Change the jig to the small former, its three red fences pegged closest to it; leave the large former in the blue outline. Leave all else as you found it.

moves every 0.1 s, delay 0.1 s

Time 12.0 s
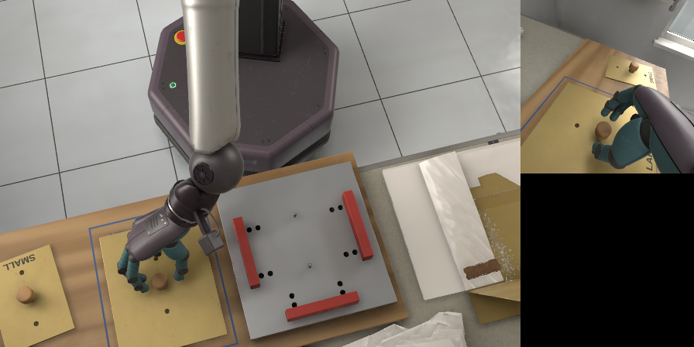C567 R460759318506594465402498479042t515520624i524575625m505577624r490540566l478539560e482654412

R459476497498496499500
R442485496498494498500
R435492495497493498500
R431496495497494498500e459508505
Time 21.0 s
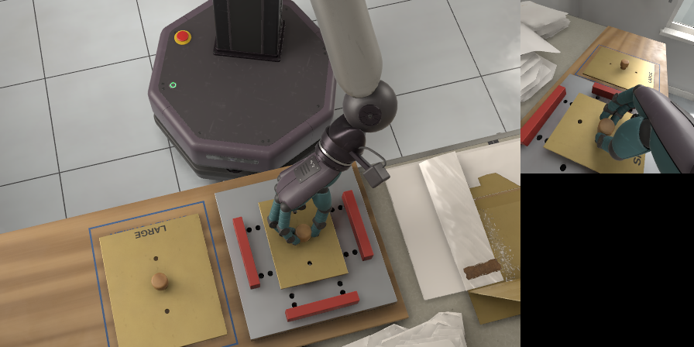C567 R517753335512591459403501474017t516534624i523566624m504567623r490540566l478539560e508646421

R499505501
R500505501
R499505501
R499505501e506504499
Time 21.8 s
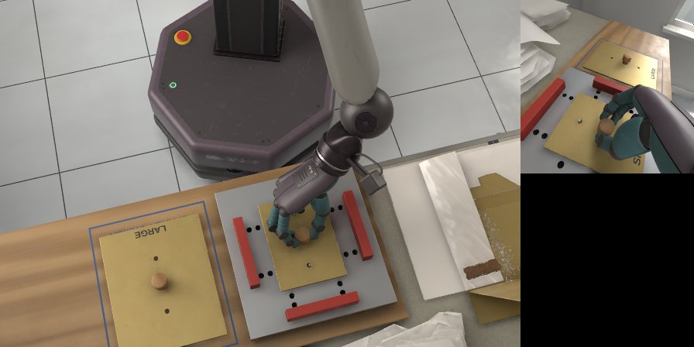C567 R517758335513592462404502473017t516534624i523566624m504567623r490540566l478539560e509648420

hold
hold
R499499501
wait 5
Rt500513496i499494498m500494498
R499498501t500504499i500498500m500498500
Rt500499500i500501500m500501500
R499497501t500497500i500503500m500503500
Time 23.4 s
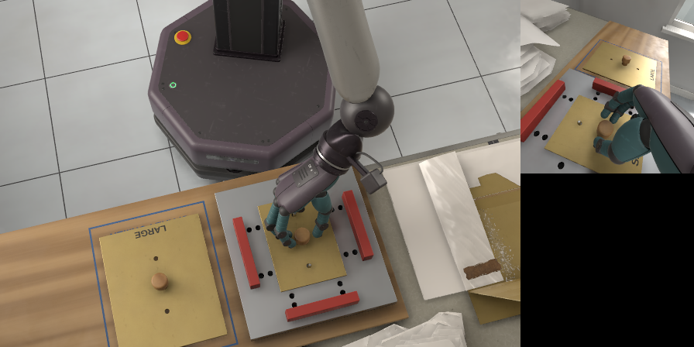C567 R517755335513592462404502473034t516525624i523574625m504575624r490540566l478539560e508647420

R530472508501501501500
R547481512502501502500
R554499514503502502500i501500500
R551513514503501502500
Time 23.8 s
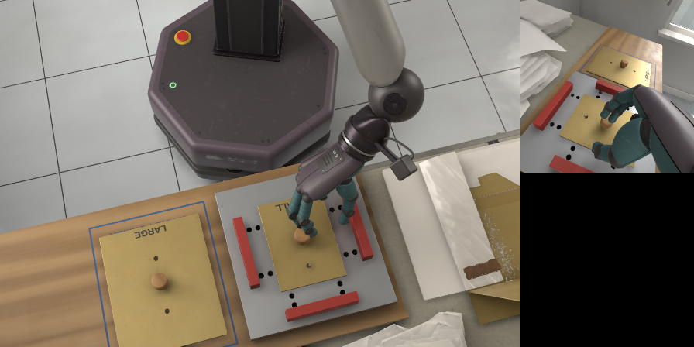C567 R528747337511592463403501474037t515521624i523572625m506573625r490540566l478539560e509644423

R534524510502501502500
R519527506
R506525502e513516493
R501519501
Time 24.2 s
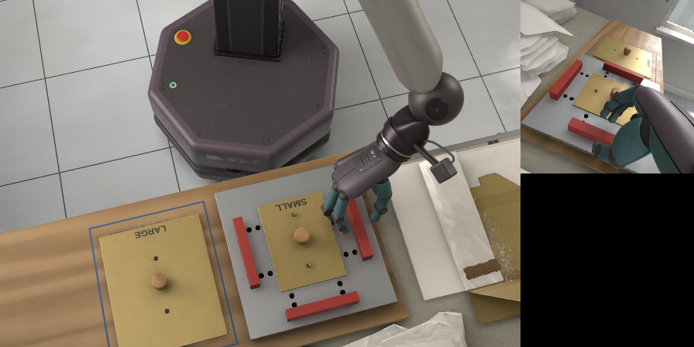C567 R539755340508593465403500476037t515521624i524573625m506573625r490540566l478539560e517651420

R499511501
hold
hold
hold
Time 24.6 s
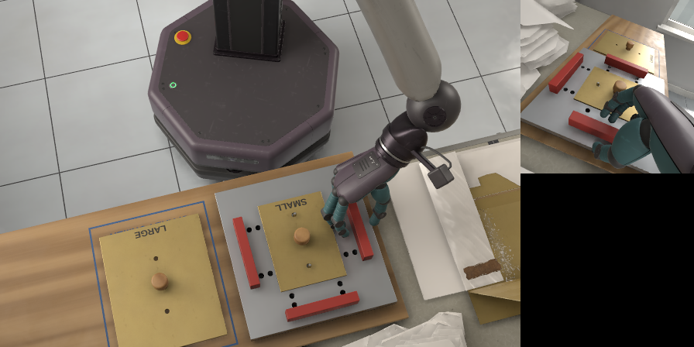C567 R539759340508593465403500475037t515521624i524573625m506573625r490540566l478539560e519654419

Rt501508500i497497500m498496501
Rt500509500i499497500
Rt501514498i499493499m498493498
Rt501515497i500493499m499493498
Rt502514496i500493498m500493497
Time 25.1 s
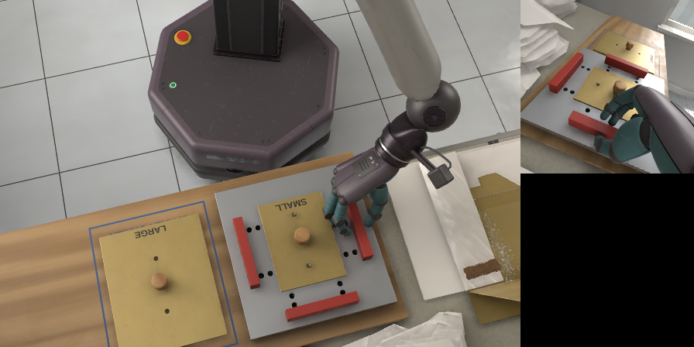C567 R539759340508593465403500475020t516532624i523568625m504567624r490540566l478539560e519654419

Rt502513497i499493498m501493497
Rt502514496i499493498m501493497
Rt501514495i499493498
R499499501t500515495m500493497
hold
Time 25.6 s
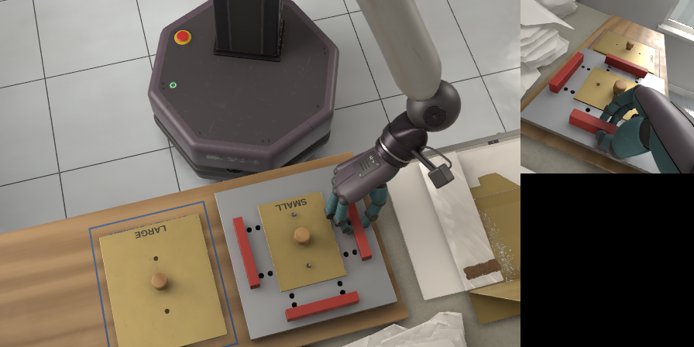C567 R540759340509593465403500475011t517538623i522564624m504564623r490540566l478539560e519653419

hold
R499493501
R498486501
R495482500
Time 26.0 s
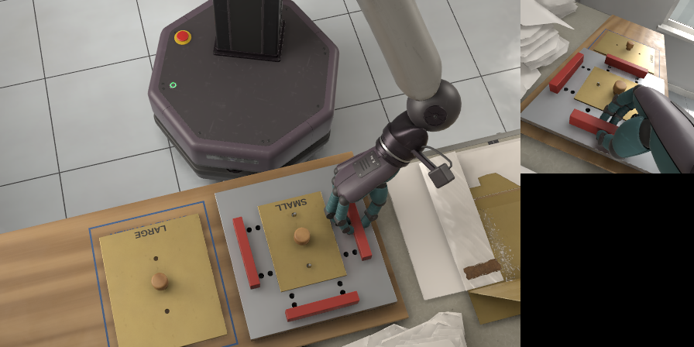C567 R540758340509593465403500475011t516538623i522565624m504564623r490540566l478539560e519653419

R491484499
R485490497
R482496497
R483499497
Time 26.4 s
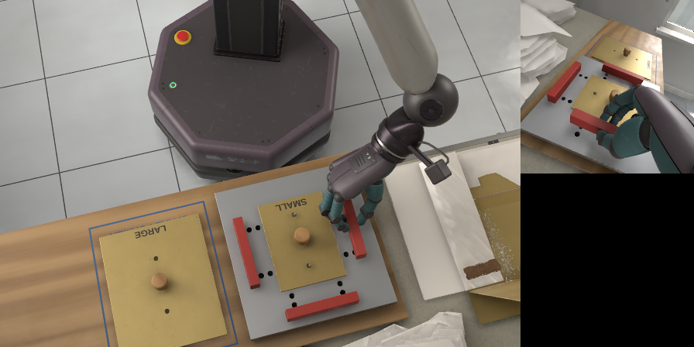C567 R536754339509593465403500475011t516538623i522565624m504564623r490540566l478539560e517650421

R487500498
R492499499
hold
R498499501
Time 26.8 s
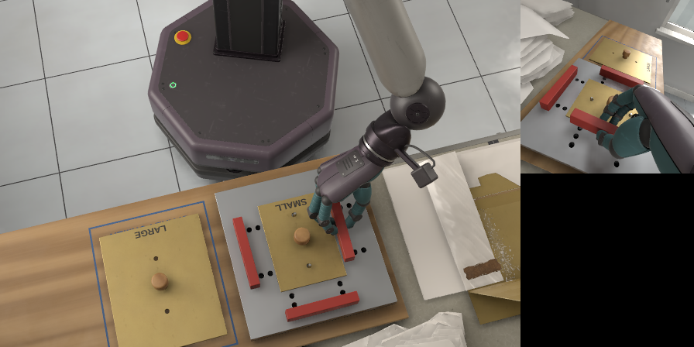C567 R532754339509593465403500475011t516538623i522565624m504564623r490540566l478539560e515649420

hold
R499499501
hold
R500499501499499501500
R501500501499499502500
R501502502498498504500
R502503502497498505500
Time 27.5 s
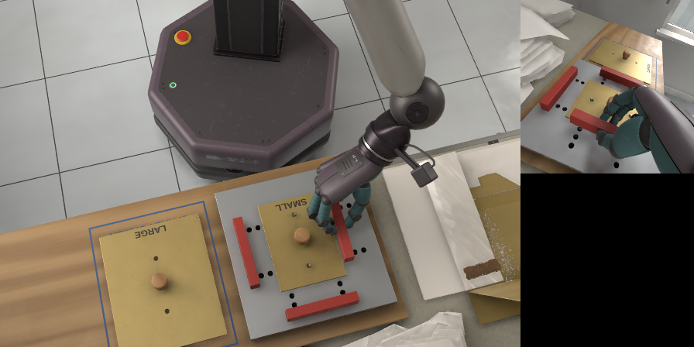C567 R532754339507593465403498475011t516538623i522565624m504564623r490540566l478539560e516650420

R502504502498497505500
R501505501498498503500
R500506501
R499506501
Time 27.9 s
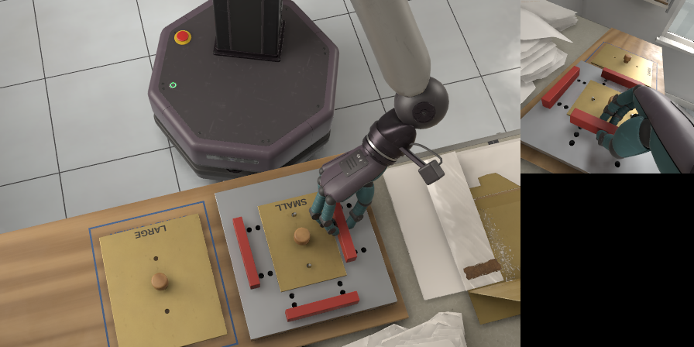C567 R533755339504593463404493472011t516538623i522565624m504564623r490540566l478539560e518651421

R500506501
R500506501
R500506501
R499506501
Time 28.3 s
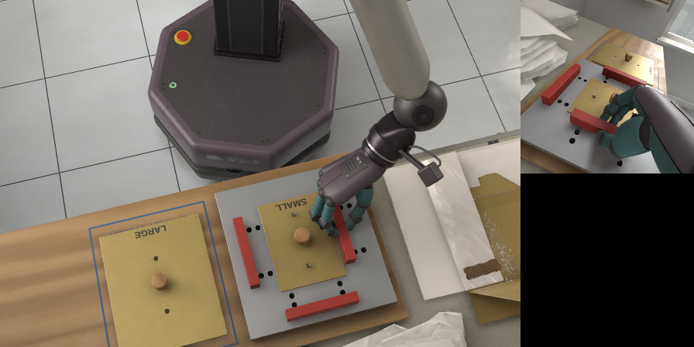C567 R533758339504592462404492472011t516538623i522565624m504564623r490540566l478539560e519652420

R499505501
hold
hold
R499499501
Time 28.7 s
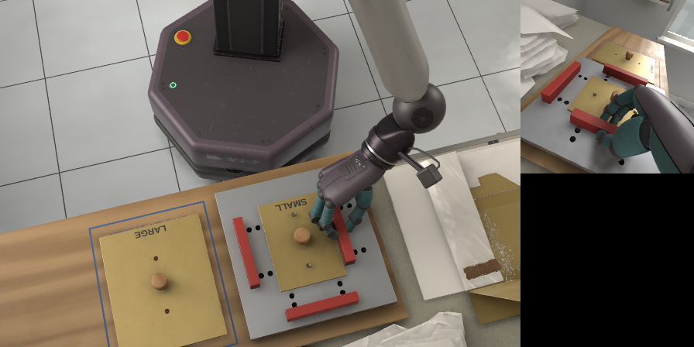C567 R533759339504592462404492472011t516538623i522565624m504564623r490540566l478539560e519653419

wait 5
Rt500511496i500495498m500495498
R499498501t500504499i500498500m500498500
Rt500499500i500501500m500501500
R500497501t500497500i500503500m500503500
R500493501t500495500i500505500m500505500
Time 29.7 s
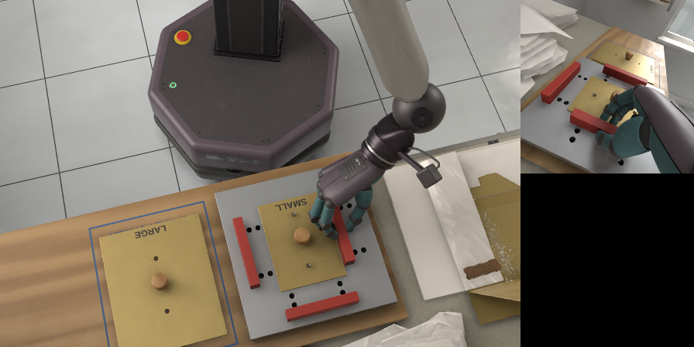C567 R533759339504592462404492472014t517537624i522566624m504565623r490540566l478539560e519653419

R499487501t499488500i500507501m501507501
R497477501t499489501i501504501m502504502
R492470499i501499501m502501502
R478469495501501499500
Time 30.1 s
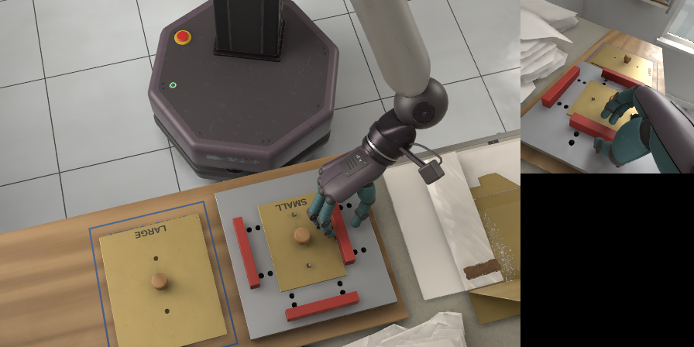C567 R533754339504592462404492472031t515526624i523572625m505571625r490540566l478539560e518651420

R462475491501501498500t500498500i501499500
R447485488502501497500
R439492486501501496500
R435497485501502496500
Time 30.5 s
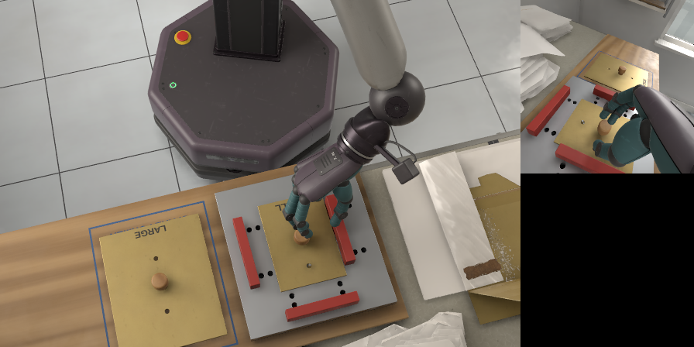C567 R520747335506593463404495473032t515523624i524570625m506570625r490540566l478539560e510645422

R435500485501502497500e471496496
R442509486501501497500e477502493
R452518489501501498500
R469525493
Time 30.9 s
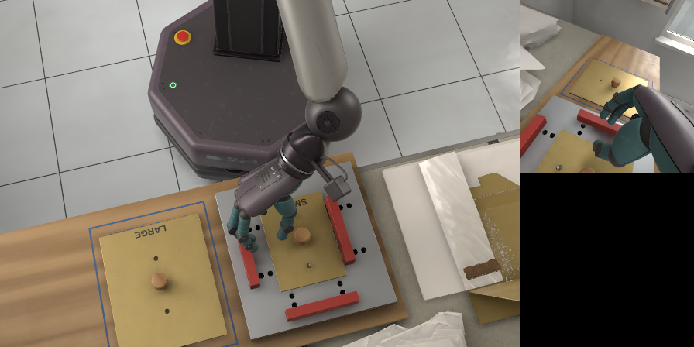C567 R500748330509593465403499475032t515523624i524571625m506570625r490540566l478539560e500643421

R484527497
R494523500
R498518501
hold
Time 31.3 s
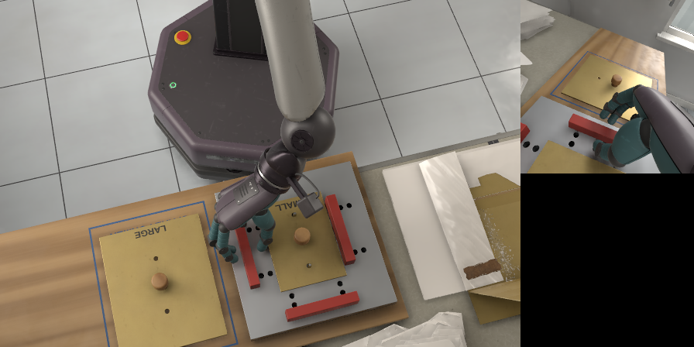C567 R494757329509593465403500475032t515523624i524571625m506570625r490540566l478539560e498647417

hold
hold
hold
Rt500506501i498497501m498496501
Rt501514498i498493498m498493497
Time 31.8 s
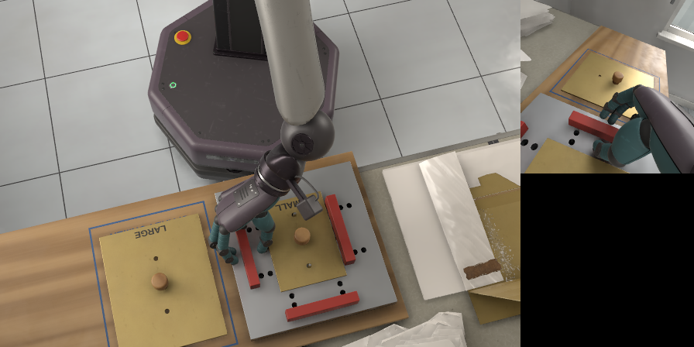C567 R494759329509593465403500475032t515523624i524571625m506570626r490540566l478539560e498649416

Rt501515497i499493498m499493497
Rt502516496i500493498m500493497
Rt502513497i500493498m500493497
Rt501514496
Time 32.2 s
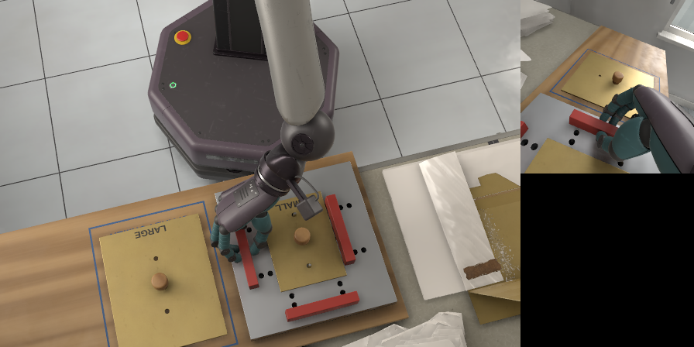C567 R494759329509593465403500475012t516537623i523564624m504564623r490540566l478539560e498649416

Rt501515495i499493498
hold
R499500501
hold
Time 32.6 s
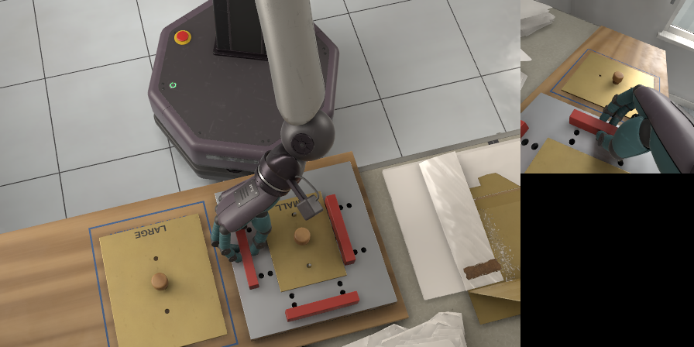C567 R494759329509593465403500475011t516537623i522564624m504563623r490540566l478539560e498649416

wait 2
R499493501
R500487501
R503483502
R508484503
R514489505
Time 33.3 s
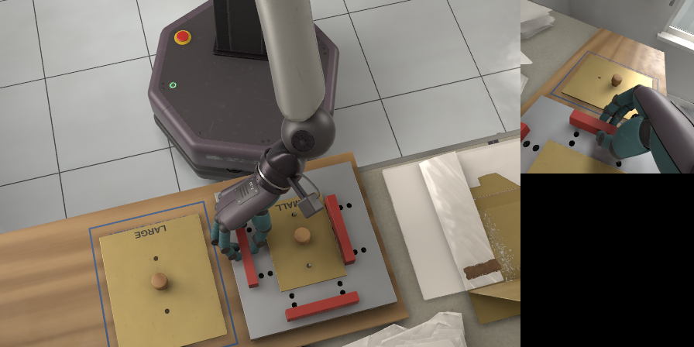C567 R494756329509593465403500475011t516537623i522564624m504563623r490540566l478539560e498647417

R518495505
R516499505500501500500
R512500504
hold
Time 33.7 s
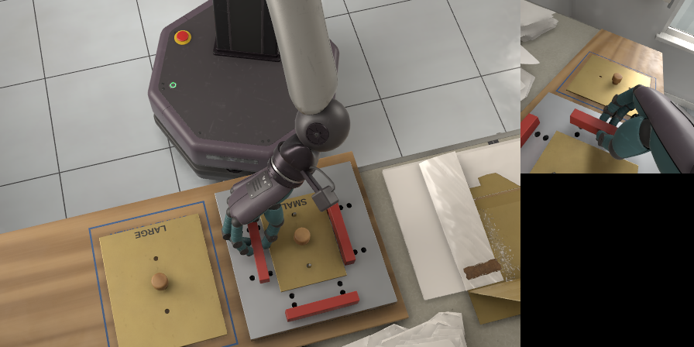C567 R499753330509593465403500475011t516537623i522564624m504563623r490540566l478539560e499646418

hold
hold
R500499501
hold
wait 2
